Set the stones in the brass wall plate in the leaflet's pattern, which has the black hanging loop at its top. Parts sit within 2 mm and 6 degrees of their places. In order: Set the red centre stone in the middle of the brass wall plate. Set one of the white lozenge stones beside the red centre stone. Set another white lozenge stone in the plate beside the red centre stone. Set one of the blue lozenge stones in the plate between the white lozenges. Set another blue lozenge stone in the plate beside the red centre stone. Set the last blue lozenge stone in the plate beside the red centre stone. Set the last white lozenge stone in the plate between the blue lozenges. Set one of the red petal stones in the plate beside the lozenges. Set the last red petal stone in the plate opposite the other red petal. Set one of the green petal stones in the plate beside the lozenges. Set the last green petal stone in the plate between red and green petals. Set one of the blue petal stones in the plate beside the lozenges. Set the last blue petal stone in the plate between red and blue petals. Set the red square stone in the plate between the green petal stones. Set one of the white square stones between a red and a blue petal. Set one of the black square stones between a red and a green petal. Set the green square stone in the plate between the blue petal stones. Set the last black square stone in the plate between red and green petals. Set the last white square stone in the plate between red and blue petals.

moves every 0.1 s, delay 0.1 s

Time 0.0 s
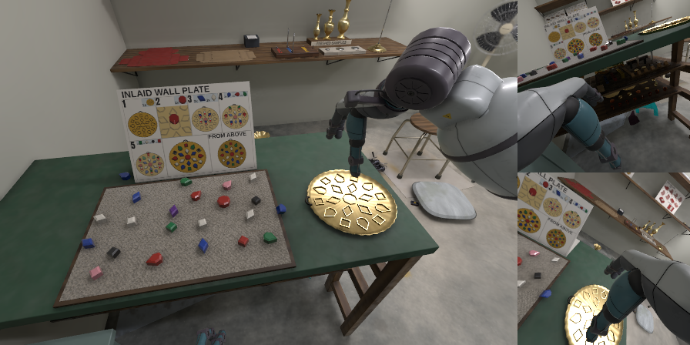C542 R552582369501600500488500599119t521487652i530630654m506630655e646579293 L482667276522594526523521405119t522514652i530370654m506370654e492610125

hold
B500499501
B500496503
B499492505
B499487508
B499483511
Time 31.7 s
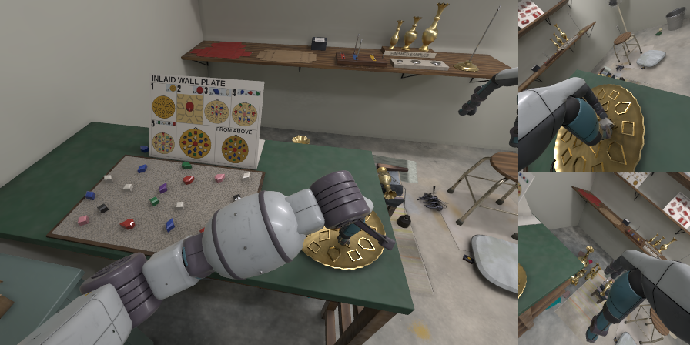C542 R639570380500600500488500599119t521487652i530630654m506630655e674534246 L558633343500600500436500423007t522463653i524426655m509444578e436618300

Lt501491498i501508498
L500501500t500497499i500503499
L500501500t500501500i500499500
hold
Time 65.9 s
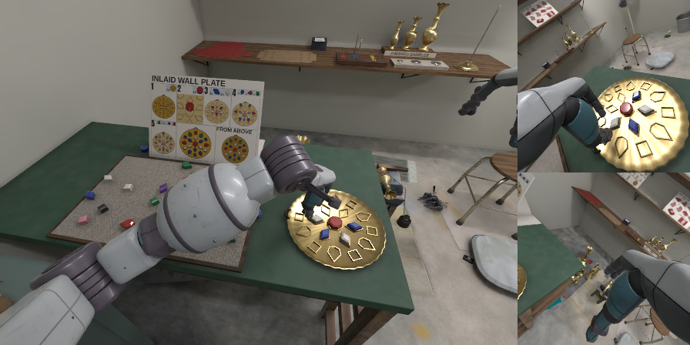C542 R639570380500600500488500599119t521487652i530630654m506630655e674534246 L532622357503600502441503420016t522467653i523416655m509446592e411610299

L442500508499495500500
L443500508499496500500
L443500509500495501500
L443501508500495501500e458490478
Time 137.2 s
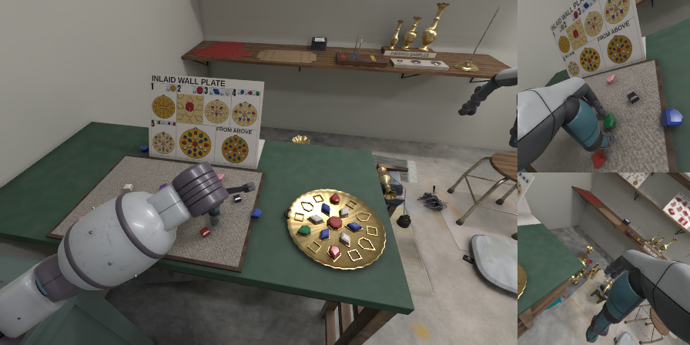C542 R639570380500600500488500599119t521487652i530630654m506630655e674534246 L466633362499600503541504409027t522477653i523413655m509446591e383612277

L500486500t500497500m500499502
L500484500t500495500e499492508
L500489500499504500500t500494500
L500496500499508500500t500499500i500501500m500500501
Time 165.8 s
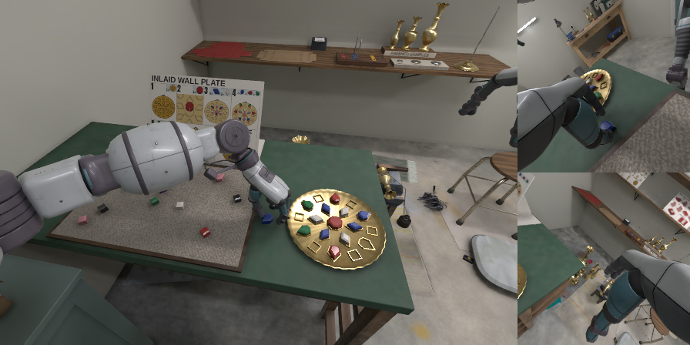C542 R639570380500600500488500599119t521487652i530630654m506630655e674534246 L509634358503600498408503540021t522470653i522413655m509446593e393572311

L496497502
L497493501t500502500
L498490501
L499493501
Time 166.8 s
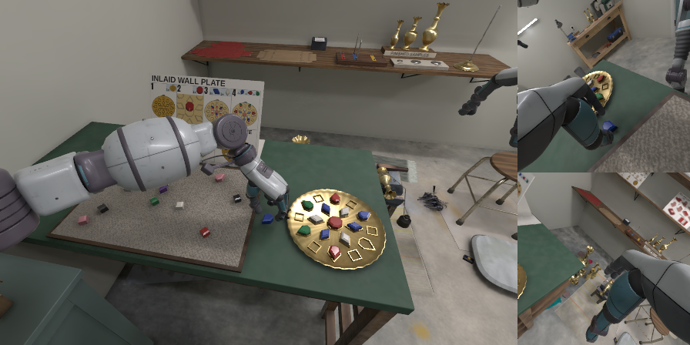C542 R639570380500600500488500599119t521487652i530630654m506630655e674534246 L507631358503600499409503541024t521473653i522412655m509446593e392571311

L499509501500503499500
L499511500500502500500e503503501
L500510500500501500500e502501501
L500506500
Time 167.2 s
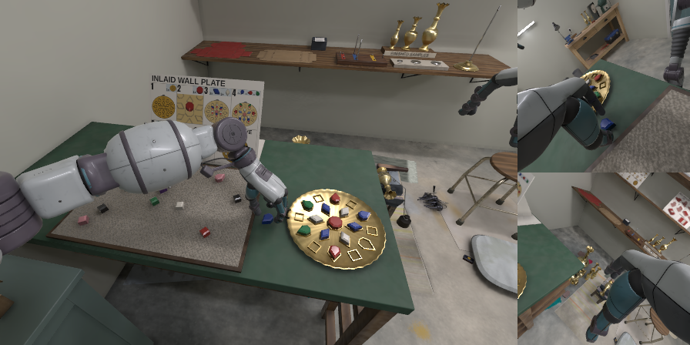C542 R639570380500600500488500599119t521487652i530630654m506630655e674534246 L507635358504600499410504544024t521473653i522412655m509446593e393573310

hold
hold
L500501500t500498500i500503500
L500502500t500495500i500506500
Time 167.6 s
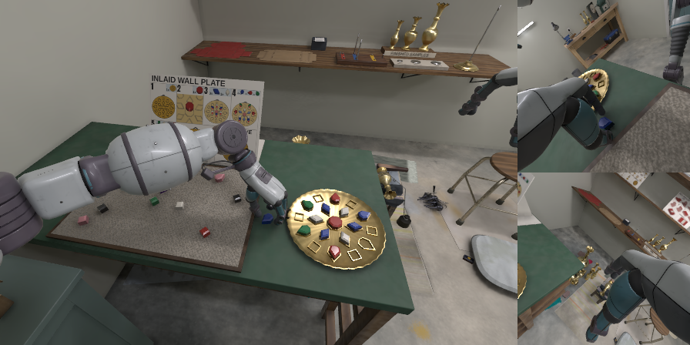C542 R639570380500600500488500599119t521487652i530630654m506630655e674534246 L507635358504600499410504544023t521472653i522412655m509446593e393573311

Li500506500
Lt500496500i501507500
Lt500496500i501507500
Lt500496500i501506500
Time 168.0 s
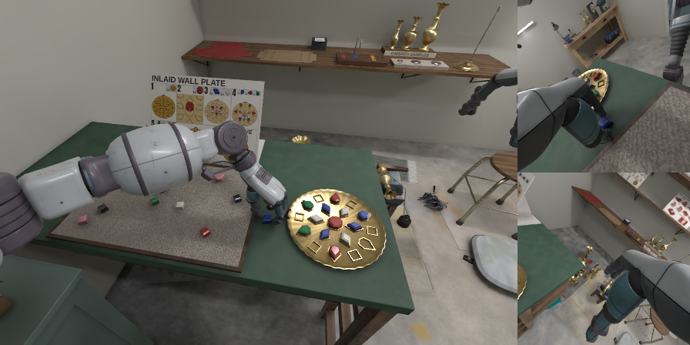C542 R639570380500600500488500599119t521487652i530630654m506630655e674534246 L507635358504600499410504544015t521468653i523419655m509446593e393573310

Lt501496500i501506500
Lt501500500i500502500
Lt501496499i501506498m500500499
Lt501491498i501510497m500500496
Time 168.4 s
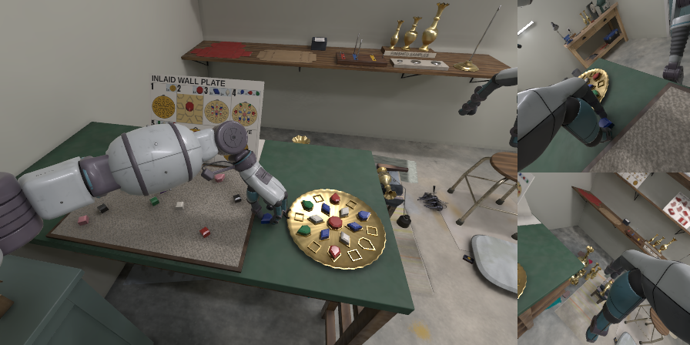C542 R639570380500600500488500599119t521487652i530630654m506630655e674534246 L507635358504600499410504544012t521467653i524423655m509446593e393573311

Lt501488497i502512496
Lm500500496
Lt501487497i502511497m500500496
Lm500500496
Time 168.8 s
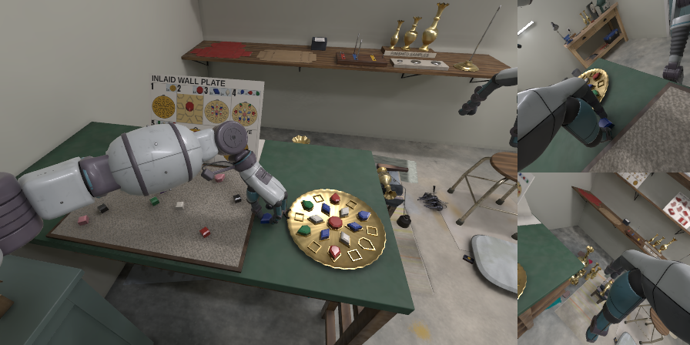C542 R639570380500600500488500599119t521487652i530630654m506630655e674534246 L507636358504600499410504544010t521466653i524425655m509446588e393573310

L500500500t501492498i501508498m500500496
L500497500t501495499i500505499m500500496
L500493500m500500496
L500488500m500499497
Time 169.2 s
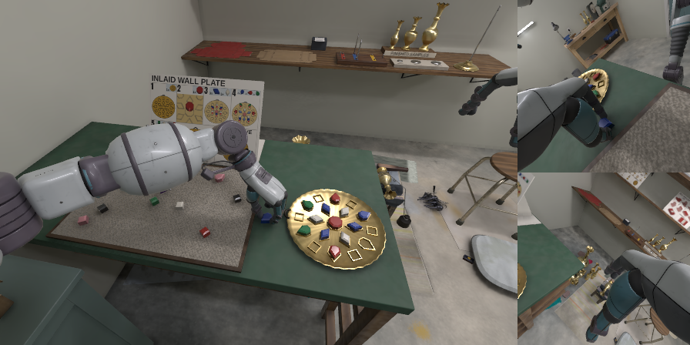C542 R639570380500600500488500599119t521487652i530630654m506630655e674534246 L507634358504600499410504544011t521466653i524424655m509445582e393573310

L500485500
L500489500
hold
L500500500
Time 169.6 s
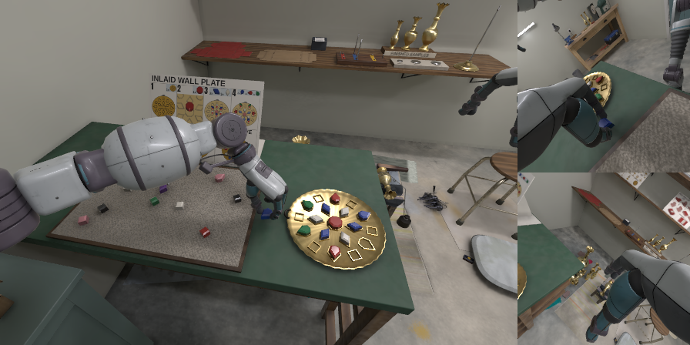C542 R639570380500600500488500599119t521487652i530630654m506630655e674534246 L507630358504600499410504544011t521466653i524424655m509444581e392571311

hold
L500499500
L500494500
L501489500
L505490499500497500500
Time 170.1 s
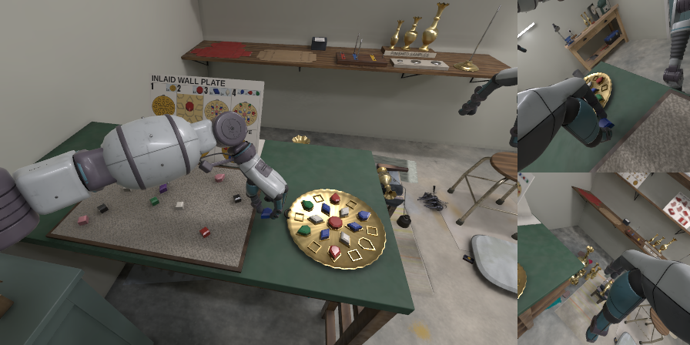C542 R639570380500600500488500599119t521487652i530630654m506630655e674534246 L507628358504600499410504544011t521466653i524424655m509444581e392570311

L510494497500493500500e499495501
L515498495500489500500e498495500
L520499493500485500500t500494499i501506498m500500501e498497500
L523500492500482500500t500492499i501508498m500501500e499498500
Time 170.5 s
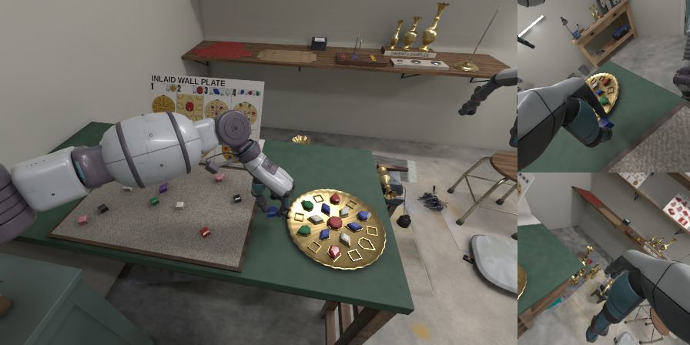C542 R639570380500600500488500599119t521487652i530630654m506630655e674534246 L513626357503600499404503529011t521466653i524424655m509444581e392568311

L524500492500482499500t501491498i502509497m500500499e500497501
L524499493501482499500t501490498i501509497m500500498
L524500492501481499500t502489498i502511497
L525500492501481499500t502488497i502512497
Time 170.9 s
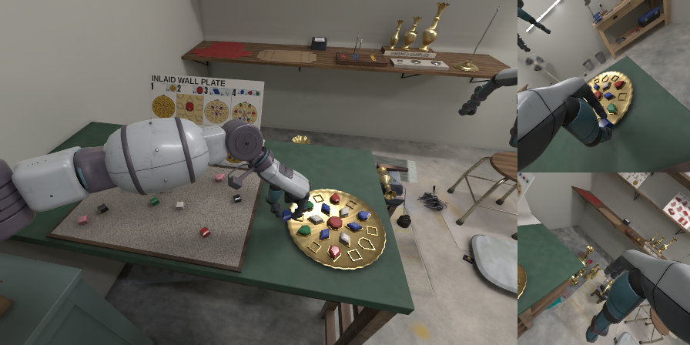C542 R639570380500600500488500599119t521487652i530630654m506630655e674534246 L523626354503600500400503502011t521466653i524425655m509445580e393566313

L525500492500482499500
L525500491500482499500m500499499e510496506
L525499491501481499500i501512496
L525499492501481499500
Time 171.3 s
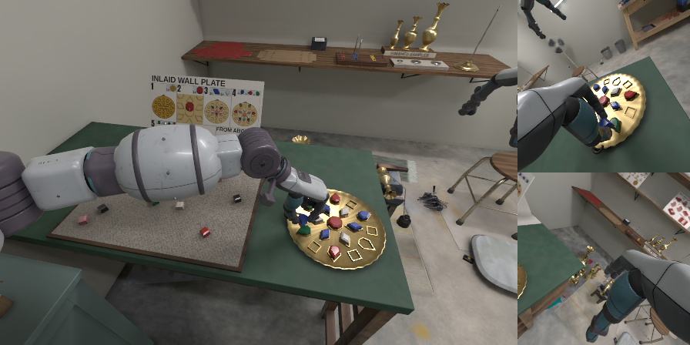C542 R639570380500600500488500599119t521487652i530630654m506630655e674534246 L534627350503600501403503475011t521465653i524425655m509444579e397565315

L525501492501481499500
L525500492501482500500
L525500492500482500500e524512507
L526500492500481500500e527513508
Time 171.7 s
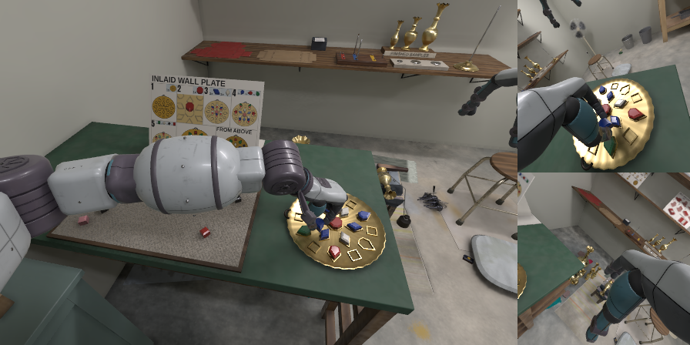C542 R639570380500600500488500599119t521487652i530630654m506630655e674534246 L544627347503600501413503450011t521465653i524425655m509444579e406570318

L525500492501481500500e529515507
L525500492501481500500e532516506
L525499492501481500500e535514506
L525500492501481500500e538514505
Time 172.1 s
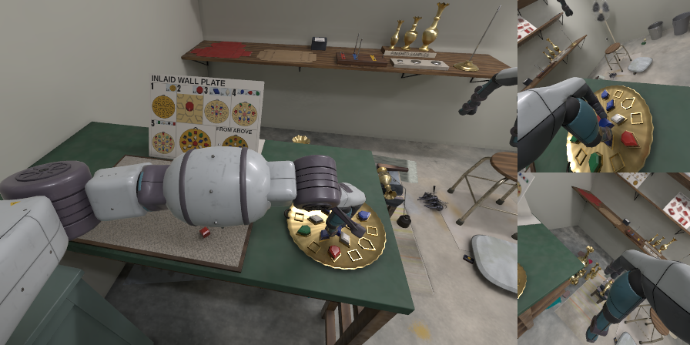C542 R639570380500600500488500599119t521487652i530630654m506630655e674534246 L555626344502600502430503428011t521465653i524425655m509444579e419576321

L525500492501481500500e540513505
L526500493501481500500e542511504
L525501493501482501500
L522504493501484501500
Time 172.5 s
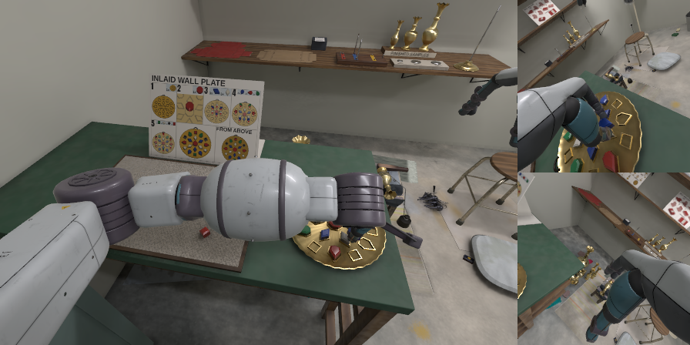C542 R639570380500600500488500599119t521487652i530630654m506630655e674534246 L565627341502600503452503412011t521465653i524425655m509444579e436581323

L518508494501486500500
L513509495501489500500
L509509497500493501500t502490497i502509497
L505506499500496501500t501491498i501508498
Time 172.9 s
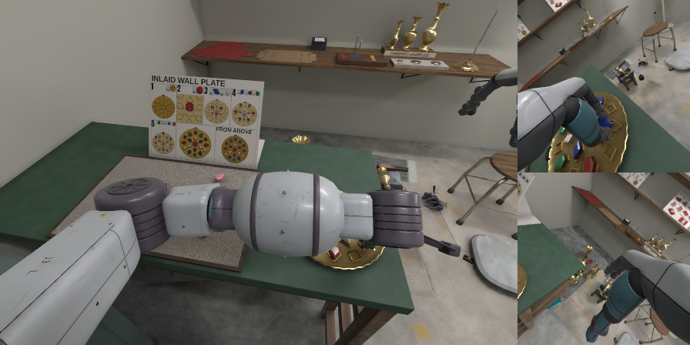C542 R639570380500600500488500599119t521487652i530630654m506630655e674534246 L571630339501600503467503406011t521466653i524425655m509444579e446586322

L502503499t501494499i500504499
Li500505499m500501501
Lt501495499m500501502
hold
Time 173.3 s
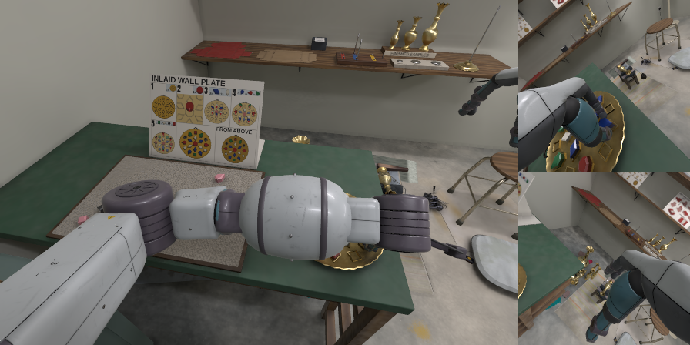C542 R639570380500600500488500599119t521487652i530630654m506630655e674534246 L572631339500600504468503405011t521466653i524424655m509445580e448586322

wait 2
L501502501
L501504502499499500500
L501505502
L500505501e500499500
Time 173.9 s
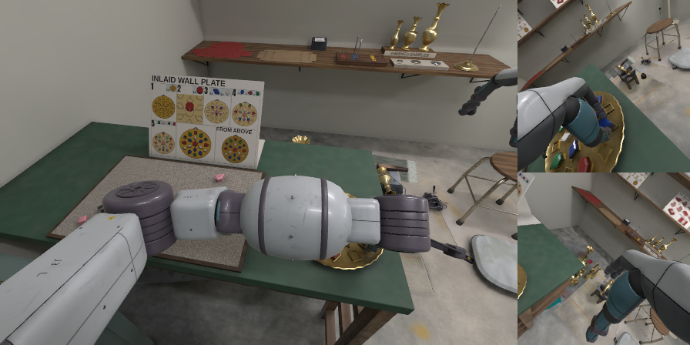C542 R639570380500600500488500599119t521487652i530630654m506630655e674534246 L572632340500600503469503405011t521466653i524424655m509445580e448587321

L500505500
L500504500
L500503500
Lt501496499i501504499m500500501
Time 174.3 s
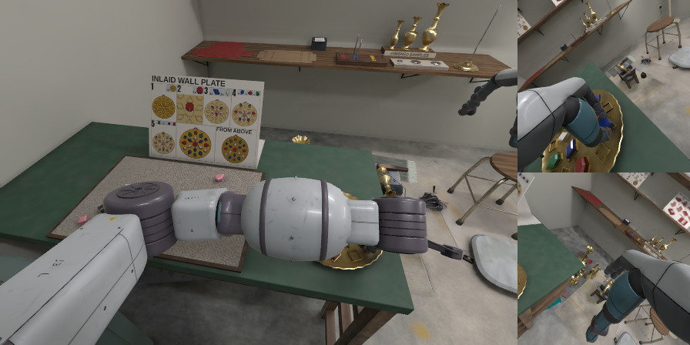C542 R639570380500600500488500599119t521487652i530630654m506630655e674534246 L572634340500600503469503405011t521466653i524424655m509445580e448587321

L500501500t500499500i500501500
Lt500501500i500499500m500500499
Lm500500499
Lt500501500i500499500
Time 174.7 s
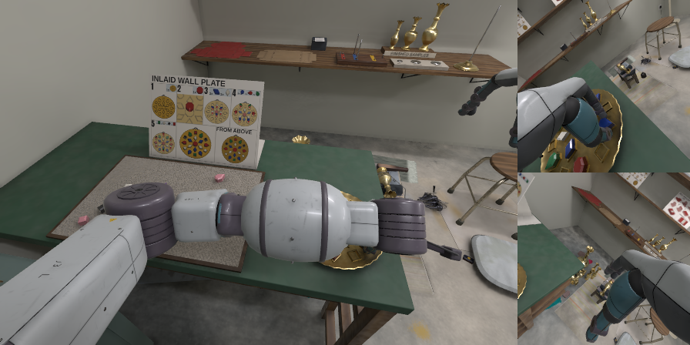C542 R639570380500600500488500599119t521487652i530630654m506630655e674534246 L572634340500600503469503405013t521467653i524423656m509445581e448588321

Lt500501500i500499500
Lt500503500i499497500
hold
Lt500502500i499496500m500500502
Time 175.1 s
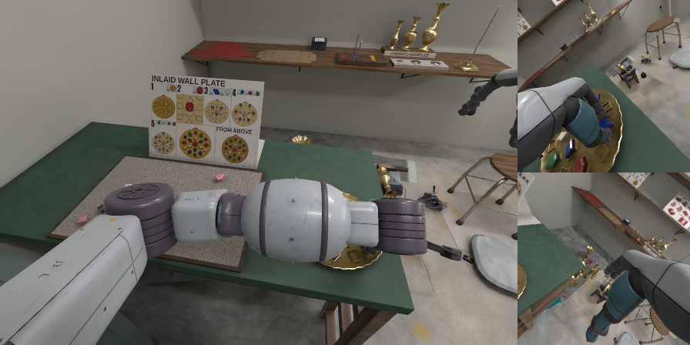C542 R639570380500600500488500599119t521487652i530630654m506630655e674534246 L572634340500600503469503405016t521469653i523421655m509445580e448587321

Lt500499500i500497499
Lt500498500m500501509
Lt500497500m500500506
L500498500m499499506
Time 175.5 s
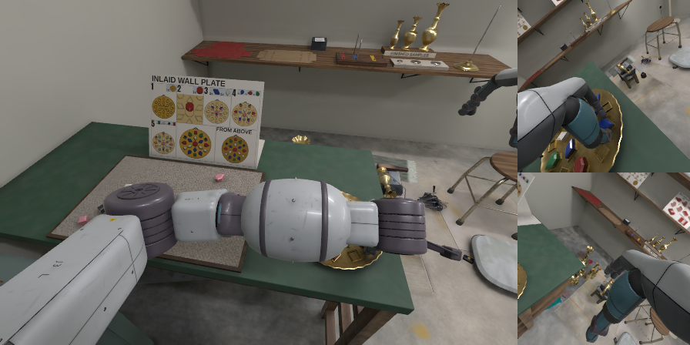C542 R639570380500600500488500599119t521487652i530630654m506630655e674534246 L572634340500600503469503405017t521469653i523418655m509446585e448587321

L500495500m499500503
L500490500t500499500m500500503
L498486500
L490484501500501500500m500500503
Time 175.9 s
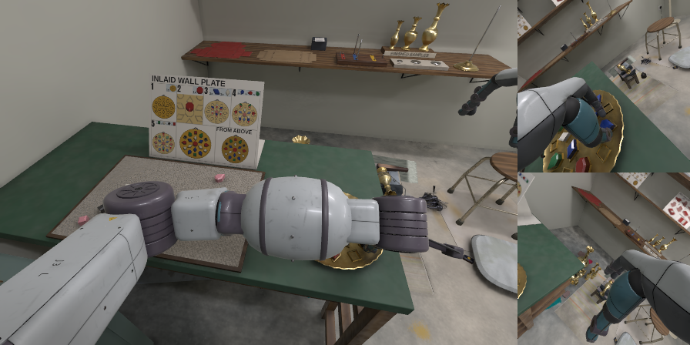C542 R639570380500600500488500599119t521487652i530630654m506630655e674534246 L572630340500600503469503405015t521467653i523417655m509445590e448586322

L479483501500503500500t500501500i500499500e476489504
L465482503499505500500e461487503
L455483504499507499500e448488499
L448490504499507499500e440491493
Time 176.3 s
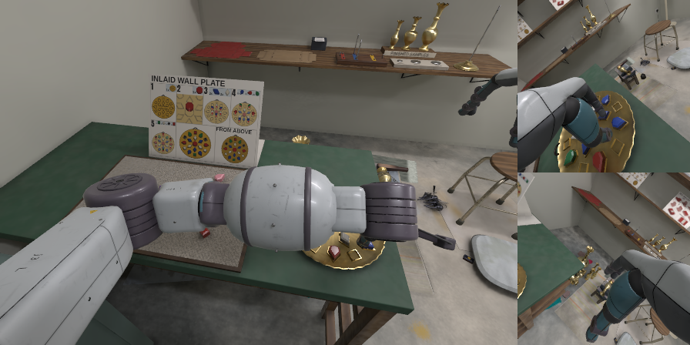C542 R639570380500600500488500599119t521487652i530630654m506630655e674534246 L561624340501600503464503407016t521467653i523416655m508445593e433581322

L445496504499508500500e437492488
L445499504499508500500e436493484
L445501504499508500500e436492480
L445501505499508499500e438491476
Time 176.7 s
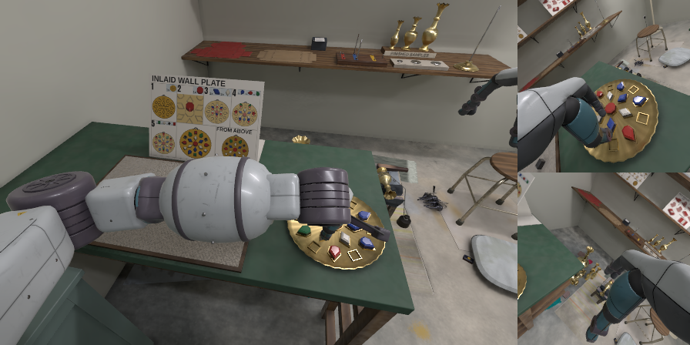C542 R639570380500600500488500599119t521487652i530630654m506630655e674534246 L539622342502600502454503411017t521468653i523416655m508445593e406578315

L445500505498508499500e439489473
L445500504498508500500e442487471
L445500504499508500500e444485468
L446500504499508499500e447484465
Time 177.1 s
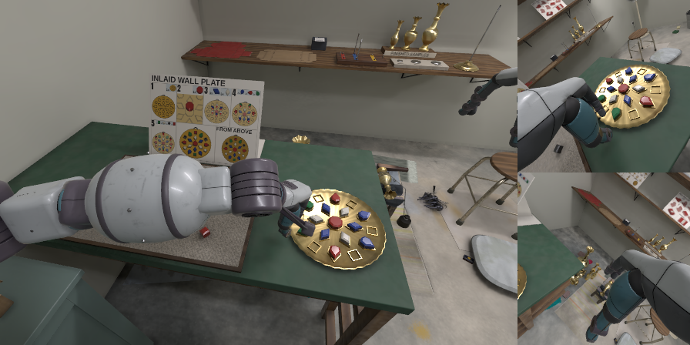C542 R639570380500600500488500599119t521487652i530630654m506630655e674534246 L515622343503600501443502418017t521468653i523416655m508445593e381573303

L445501505499507500500e450484463
L445500505499507500500e454482462
L445500505498508500500
L445501505498508499500
